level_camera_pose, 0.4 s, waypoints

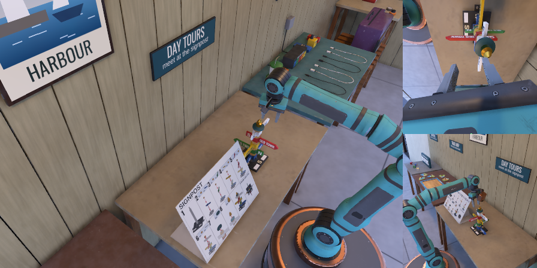R 325 885 1024, 7 98 17, -93 0 38, 50. Base. Camera 1203, 1 70 72, 100 -2 0
R581721506507598517407500538050 B500500500

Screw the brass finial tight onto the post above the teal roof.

R589724499495594535401499488050
